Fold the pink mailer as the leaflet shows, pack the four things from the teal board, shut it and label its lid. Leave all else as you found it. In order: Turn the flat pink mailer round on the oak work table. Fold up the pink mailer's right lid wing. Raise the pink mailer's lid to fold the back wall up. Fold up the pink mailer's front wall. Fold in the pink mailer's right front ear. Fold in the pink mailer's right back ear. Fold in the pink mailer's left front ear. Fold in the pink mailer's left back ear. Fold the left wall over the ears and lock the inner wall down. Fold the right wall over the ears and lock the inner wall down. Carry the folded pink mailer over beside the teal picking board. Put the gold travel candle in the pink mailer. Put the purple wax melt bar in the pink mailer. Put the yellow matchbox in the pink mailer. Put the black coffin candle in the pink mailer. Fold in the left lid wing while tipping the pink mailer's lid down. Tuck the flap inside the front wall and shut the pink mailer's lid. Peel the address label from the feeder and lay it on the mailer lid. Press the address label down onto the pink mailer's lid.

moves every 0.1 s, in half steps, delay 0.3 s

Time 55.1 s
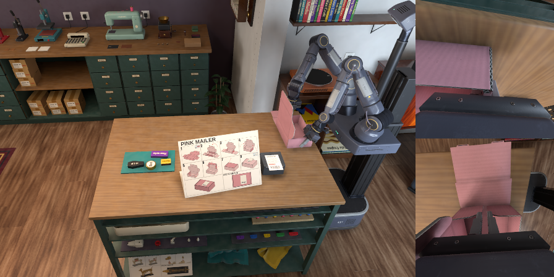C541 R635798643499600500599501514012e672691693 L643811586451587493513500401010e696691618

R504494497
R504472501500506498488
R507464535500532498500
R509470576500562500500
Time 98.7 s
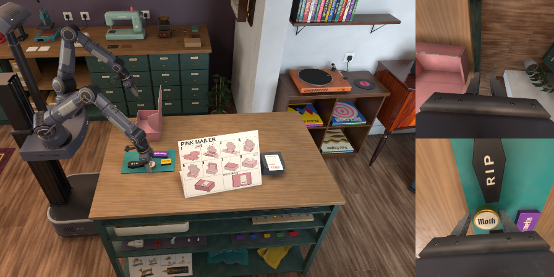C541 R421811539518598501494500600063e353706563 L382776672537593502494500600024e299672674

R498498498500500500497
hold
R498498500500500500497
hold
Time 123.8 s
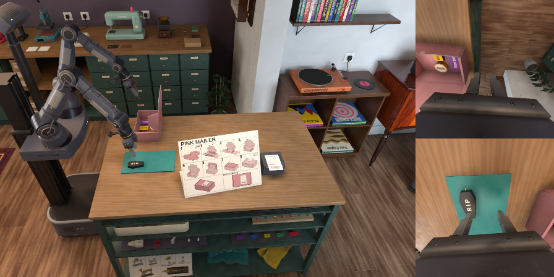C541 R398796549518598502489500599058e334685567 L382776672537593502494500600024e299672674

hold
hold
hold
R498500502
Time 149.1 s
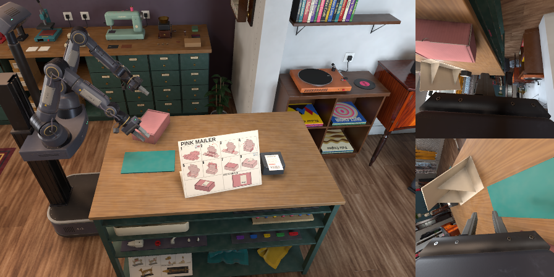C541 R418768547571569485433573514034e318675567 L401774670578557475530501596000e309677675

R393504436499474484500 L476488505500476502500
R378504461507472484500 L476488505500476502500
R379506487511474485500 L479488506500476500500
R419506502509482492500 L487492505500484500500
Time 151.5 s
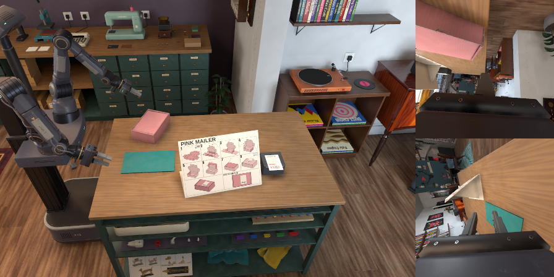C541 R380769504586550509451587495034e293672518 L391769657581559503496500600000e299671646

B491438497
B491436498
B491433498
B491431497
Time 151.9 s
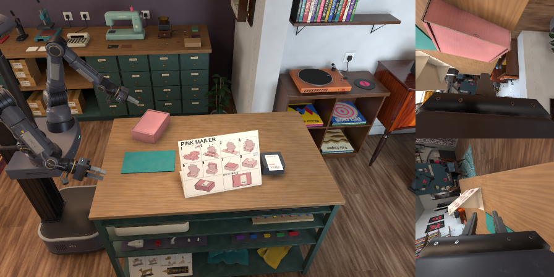C541 R379769480586550508450587495034e292672495 L391769632581559503496500600000e299671623

B491429497
B490426497
B490428497
B490430497
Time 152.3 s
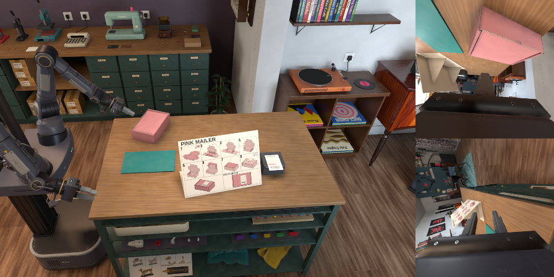C541 R377769450586550507450587496034e290672466 L390769602581559502497500600000e298671594

B491431498
B491432498
B492436497
B492439497
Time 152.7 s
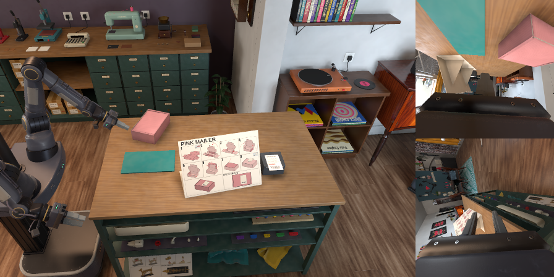C541 R374769417587550507450587496034e287672434 L389769569581559502498500600000e297671562

B492443498
B493447498
B494453498
B494458499
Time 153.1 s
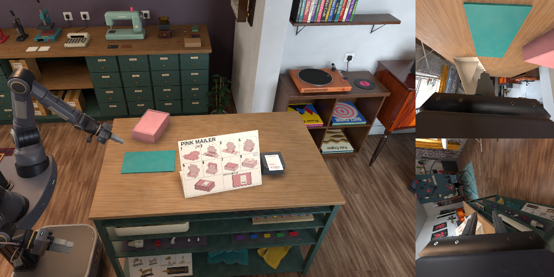C541 R372769388587550506450587497034e285672406 L388769541581559501499500600000e296671534

B495465499
B496472499
B497479499
B498486499
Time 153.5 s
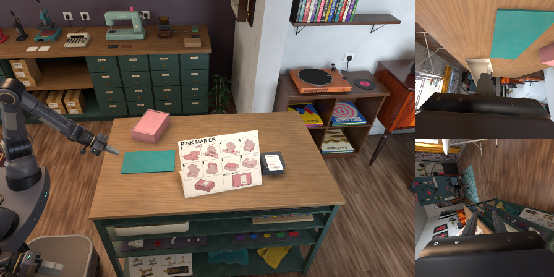C541 R370769368587550506450587497034e284672385 L387769520581559501499500600000e294671513

B500494500
B500497502
B500495507
B500490514
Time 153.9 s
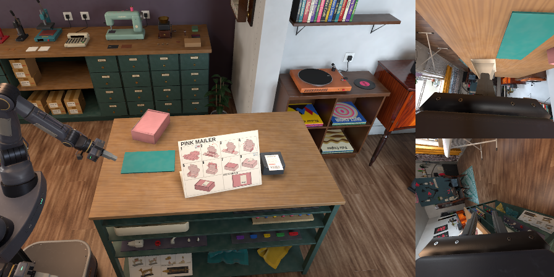C541 R369769359587550505450587497034e283672375 L386769511581559500500500600000e294671503

B500485522
B500480528
B501476535
B502472541
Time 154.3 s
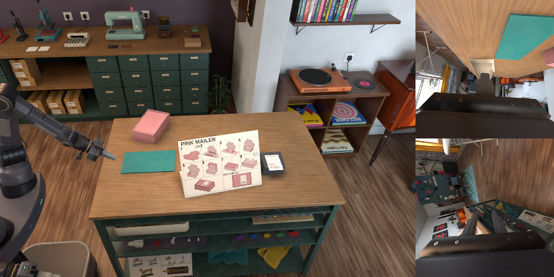C541 R372769360586550508451587495034e284672373 L385769513581559503497500600000e293671501

B502468547
B501463552
B502459558
B502456563
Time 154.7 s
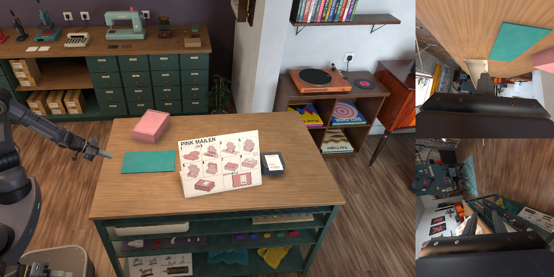C541 R383769363585550517451587490034e294672366 L379769516580559511486500599000e289671495

B503453568
B503451571
B504448575
B504447577
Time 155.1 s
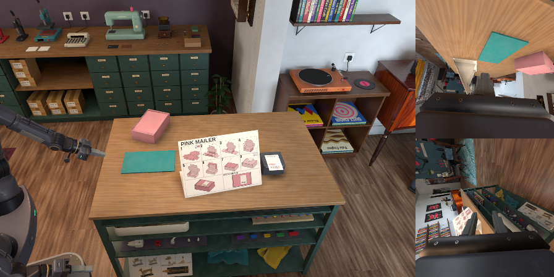C541 R400769369581550532454587482034e310672357 L368769519577559526468500595000e284671483

B504444581
B504443583
B505442585
B505442584
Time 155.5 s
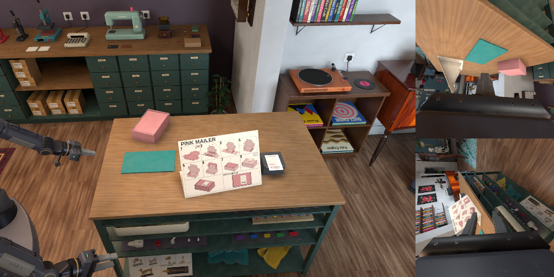C541 R419769382571550549459587472034e334672351 L354769521569559542448500585000e280671467

B505440586
B504442584
B504441586
B504443583
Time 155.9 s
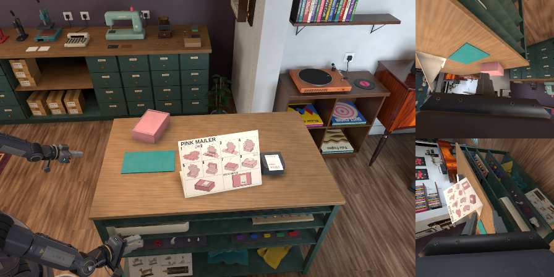C541 R436769401556550566468587462034e362672349 L339769520556559558428500569000e281671449

B504444580
B504446577
B504448575
B504450573
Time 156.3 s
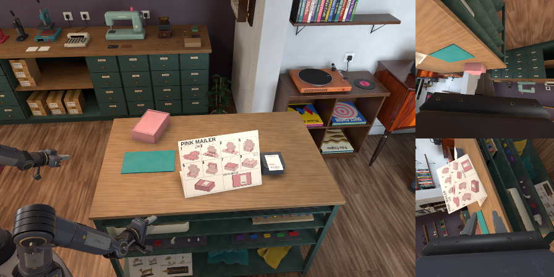C541 R448769424538550578478587455034e389672355 L324769514539559570413500549000e285671431

B503453569
B502456564
B502459559
B502463553
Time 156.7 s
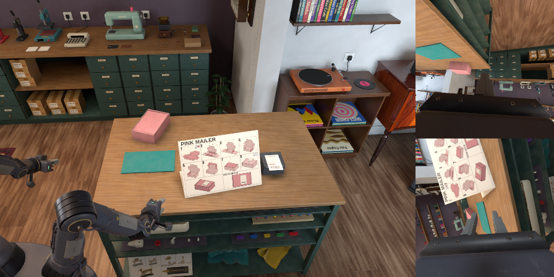C541 R453769446520550584489587452034e412672366 L312769506523559577404500528000e294671416

B502467547
B501471541
B501475536
B500479530
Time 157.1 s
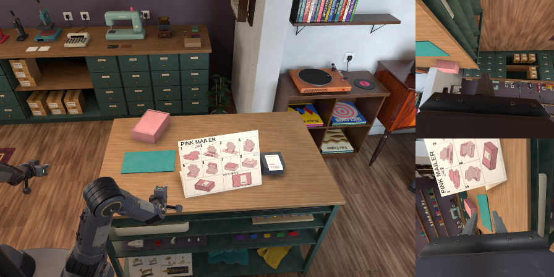C541 R454769464505550587497587450034e428672378 L305769498509559580401500511000e302671406

B500484523
B500489516
B500494509
B501496503
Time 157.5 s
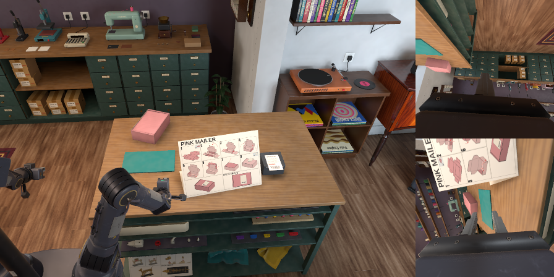C541 R453769474496550587502587450034e436672386 L301769493501559581400500501000e309671401

B502492500
B503481500
B505469500
B507457500
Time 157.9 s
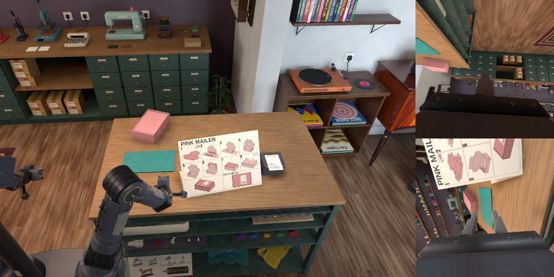C541 R453769476494550587503587450034e439672389 L301769492499559581400500499000e311671399

B508449500
B509442500
B510438499
B511437499
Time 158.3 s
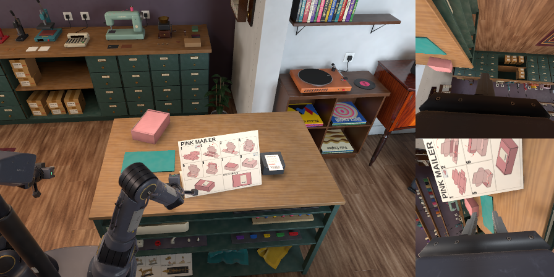C541 R467769480494550587504587450034e451672392 L315769496499559581400500499000e323671402

B511435500
B511437500
B510441500
B509447500
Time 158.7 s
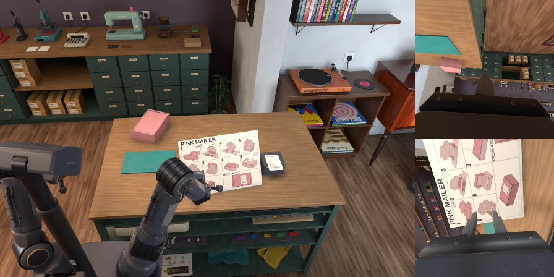C541 R494769486494550587503587450034e477672398 L342769502499559581400500499000e349671409

B507455500
B505466499
B504475500
B502487500
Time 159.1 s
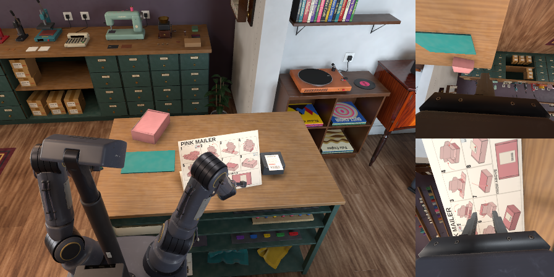C541 R519769492494550587503587450034e502672404 L367769508499559581400500499000e374671414

hold
hold
hold
hold
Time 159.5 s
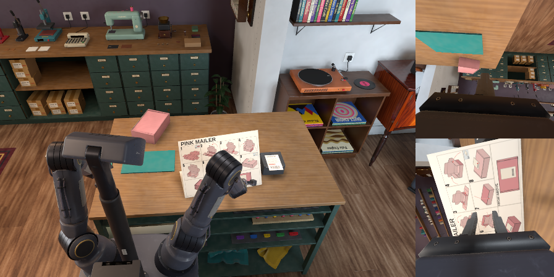C541 R528769493494550587503587450034e513672406 L376769510499559581400500499000e385671417

hold
hold
hold
R543504510504500499500
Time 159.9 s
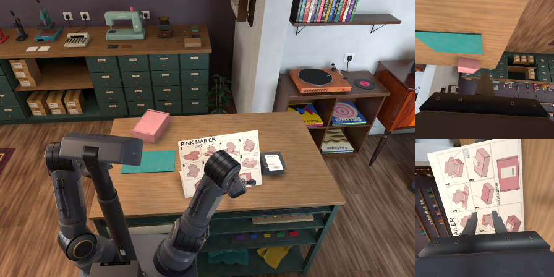C541 R527769493494550587503587450034e513672406 L375769510499559581400500499000e385671417

R587512519508500500500
R607518524509500502500
R606516522511500502500
R608514521510500500500
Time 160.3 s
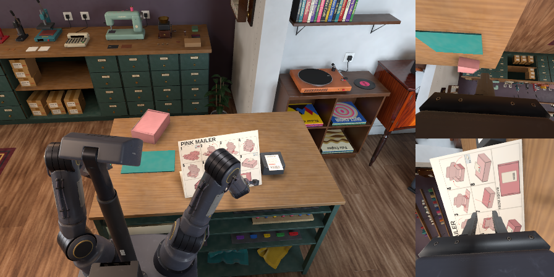C541 R533769495494548588504588452034e513673410 L375769509499559581400500499000e385671417

R606514522510500500500
R604516522510500500500
R604516522510500500500
R605514524510500500500
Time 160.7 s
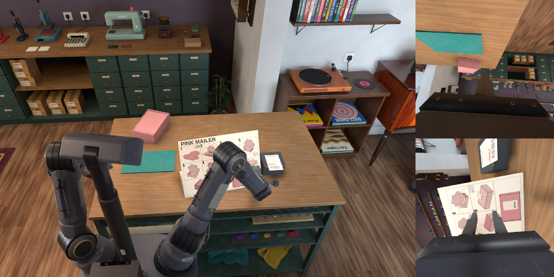C541 R557773500493542591503591458034e520682428 L375769510499559581400500499000e385671417

R605514524510500500500
R602514522508500500500
R598512521508502500500
R562506512506502499500
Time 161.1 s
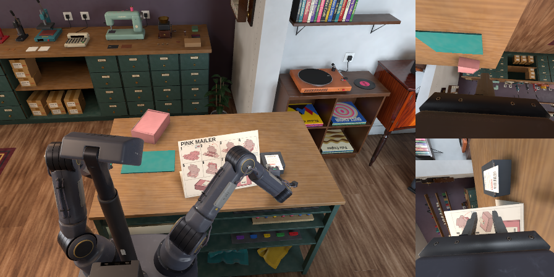C541 R580777505492535593502593465034e532696439 L375769510499559581400500499000e385671417

hold
hold
hold
hold
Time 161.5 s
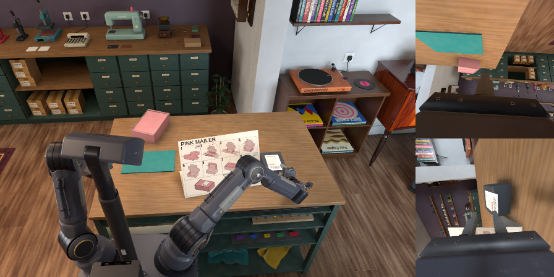C541 R596780509492531595502595469034e542711442 L375769510499559581400500499000e385671417

hold
R498496500
hold
hold
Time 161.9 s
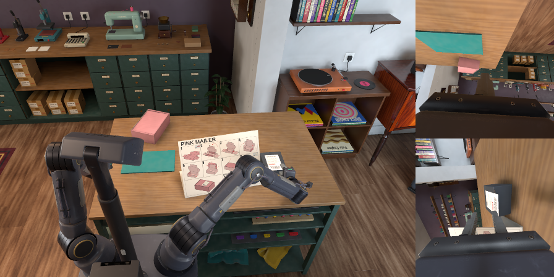C541 R596780509492531595502595469034e542711442 L375769510499559581400500499000e385671417

hold
R495530505515500501500
R493560514527500503500
R494564530525500503500
R493542544516500501500
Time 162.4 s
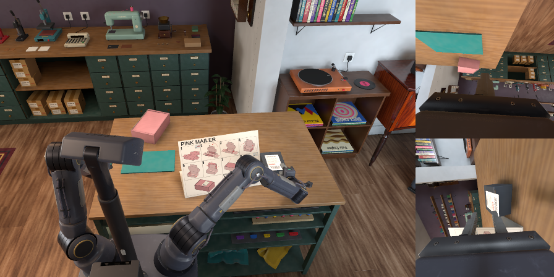C541 R596780509492531595502595469034e542711442 L375769510499559581400500499000e385671417

R491522549510500500500
R494508542
R495500525
hold
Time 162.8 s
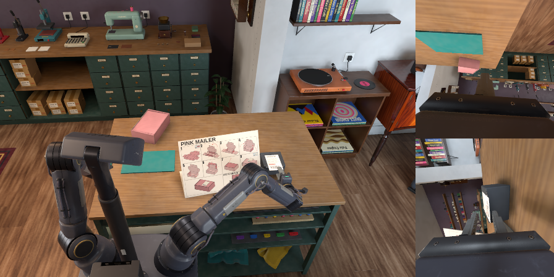C541 R595792516492515598501599485034e547725445 L375769510499559581400500499000e385671417

hold
R499496496500500500466
hold
hold
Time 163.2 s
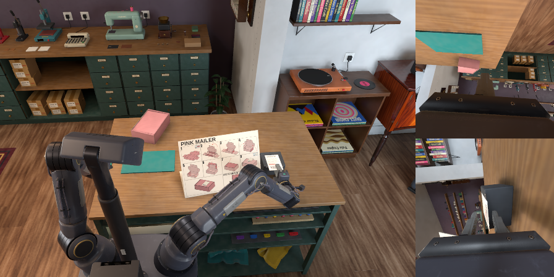C541 R594793522492514599501599486034e547729447 L375769510499559581400500499000e385671417

hold
hold
hold
hold
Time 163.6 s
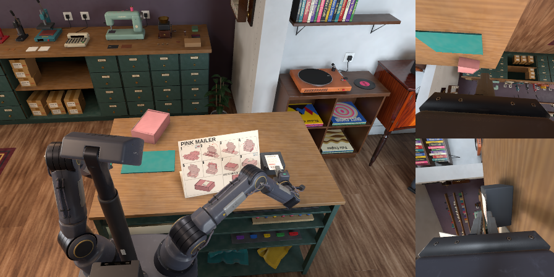C541 R594793522492514599501599486003e547729447 L375769510499559581400500499000e385671417

hold
R500498488
R499496476
R502494461
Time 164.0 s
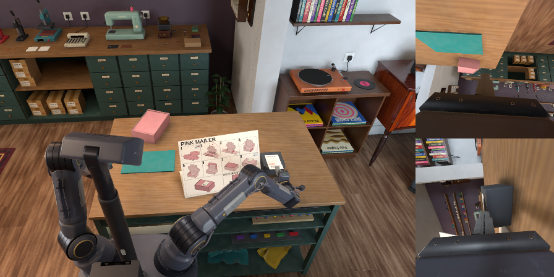C541 R594793522492514599501599486000e547729447 L375769510499559581400500499000e385671417

R502482459
R498440462
R494394469
R484370473
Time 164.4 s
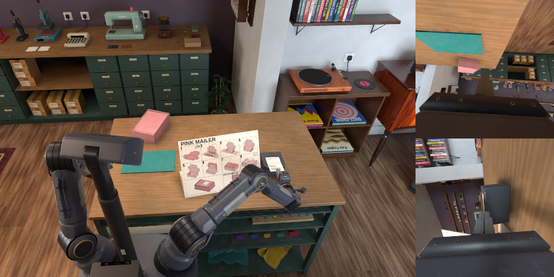C541 R595792516492514599501599486000e548727445 L375769510499559581400500499000e385671417

R476372474
R469368478
R463372479
R450380484
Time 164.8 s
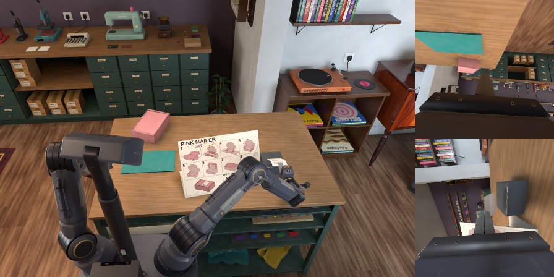C541 R593771510492514599501599486000e544712440 L375769510499559581400500499000e385671417

R434388489
R410410500500502500500
R392436509
R377460517500502500500
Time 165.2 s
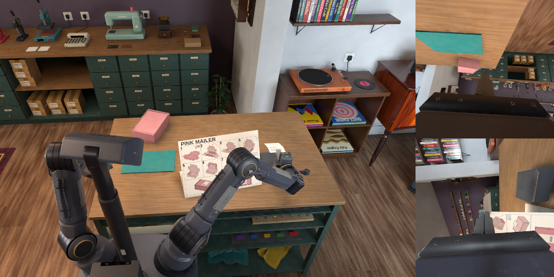C541 R584745507492514599501599486000e532691430 L375769510499559581400500499000e385671417

R373474519500504498500
R372480522500504498500
R374480521500502500500
R372480524500502500500
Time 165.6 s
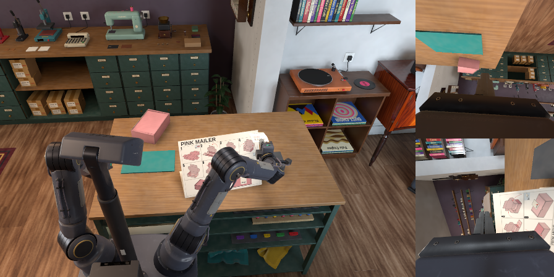C541 R561733509494514599500599486000e518676414 L375769510499559581400500499000e385671417

R372480524500504500500
R372480522500504500500
R376482521
R380482520500502500500
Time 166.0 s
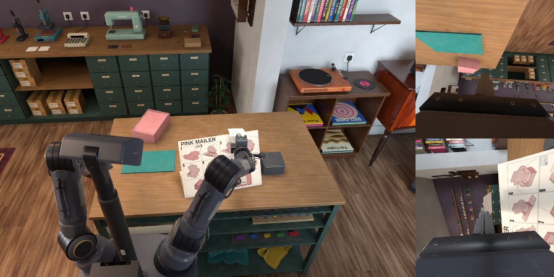C541 R534729515497514599501599486000e513672401 L375769510499559581400500499000e385671417

R384484519500504500500
R419488512
R468494504
hold
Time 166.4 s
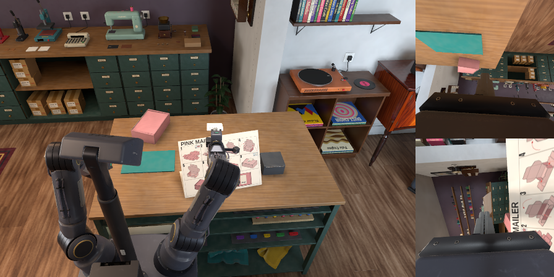C541 R507725520499514599500599486000e512671397 L375769510499559581400500499000e385671417

R504498497
hold
B499504500
B497513500
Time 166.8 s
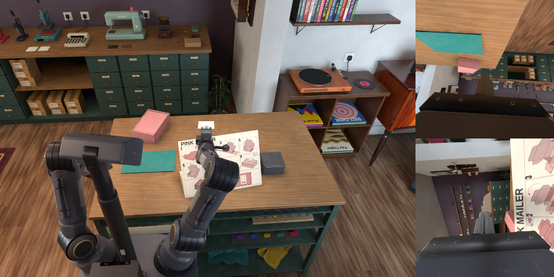C541 R500724521500514599500599486000e512671400 L375769510499559581400500499000e385671417

B495525501
B492536501
B490546501
B488554501
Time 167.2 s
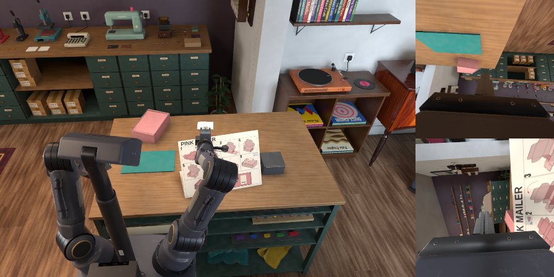C541 R498725520500514599500599486000e510671399 L372769509499559581400500499000e383671416

B487560502
B487563502
B487563502
B486563501
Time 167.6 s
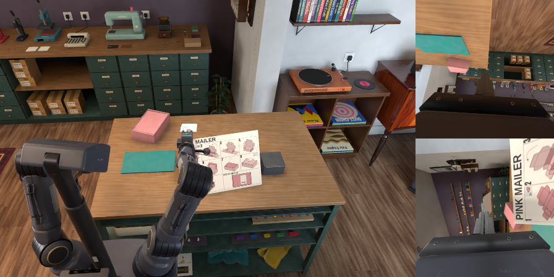C541 R476724514500514599500599486000e492671394 L351769502499559581400500499000e364671411

B487560501
B488555501
B490547502
B492537501
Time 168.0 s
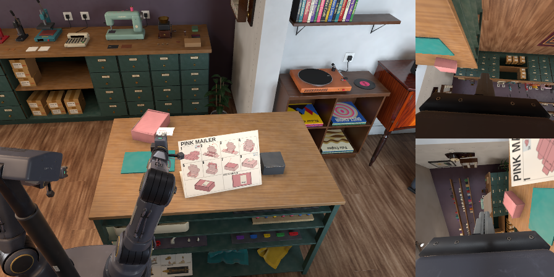C541 R449724507499514599500599486000e465671387 L323769495499559581400500498000e338671403

B494527501
B497515500
B499506499
B500504495
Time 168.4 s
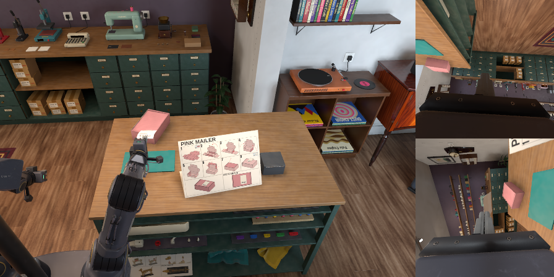C541 R429724502499514599501599486000e444671381 L304769489499559581400500498000e317671397

B500508488
B500514480
B500518474
B501523468
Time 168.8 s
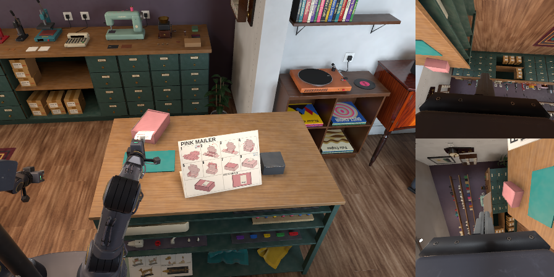C541 R428724501500514599500599486000e440671379 L303769489499559581400500499000e313671396

B501528461
B501532454
B502535449
B502540443
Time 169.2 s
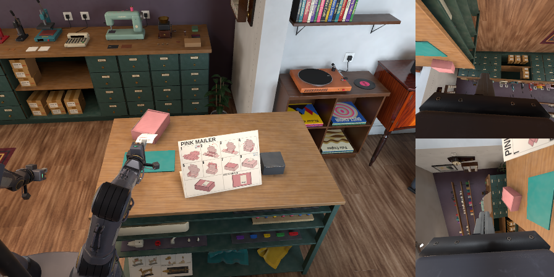C541 R431724494508514599499599486000e434671373 L306769493506559581400500507000e309671399

B502544438
B503547434
B504550429
B504551427
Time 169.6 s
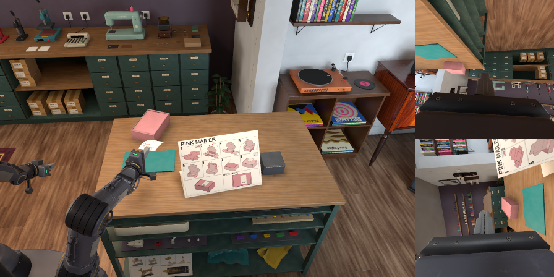C541 R436724482524514596497599486000e421671362 L312769500519559579403500523000e301671407

B504554423
B504556420
B504557418
B504559415
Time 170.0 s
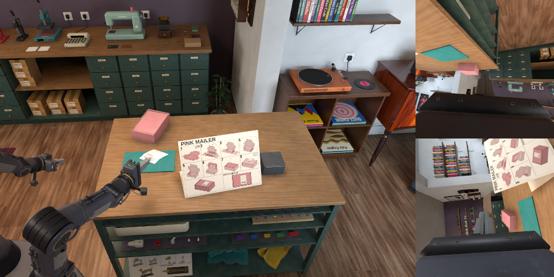C541 R439724464544514589494599488000e400671351 L322769509535559573410500543000e291671419

B504560415
B505561414
B505560415
B505559415
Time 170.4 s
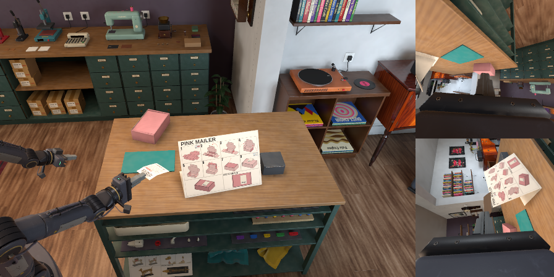C541 R439724443564514575491599489000e373671343 L336769515552559562423500564000e284671436

B504559416
B504558418
B504556420
B504553424
